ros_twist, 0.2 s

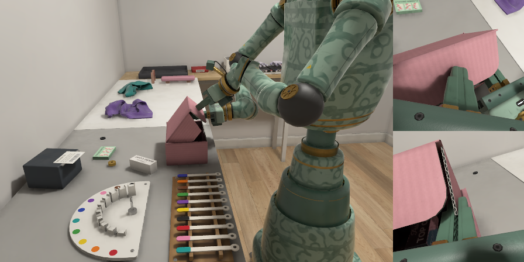R 465 -86 105, 99 -3 -12, -3 -100 -4, 2. L 431 -1 171, 63 -46 -62, -58 -82 2, 0. Base. Camera 479 971 468, -3 -93 -37, -100 4 -2

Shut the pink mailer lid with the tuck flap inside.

right_twist: {linear: {x: 0.000, y: 0.000, z: 0.000}, angular: {x: 0.00, y: 0.00, z: 0.00}}
right_gripper: {position: 0.004}
left_twist: {linear: {x: -0.011, y: -0.001, z: 0.030}, angular: {x: 0.07, y: 0.06, z: -0.01}}
left_gripper: {position: 0.003}
cmd_vel: {linear: {x: 0.000, y: 0.000}, angular: {z: 0.00}}
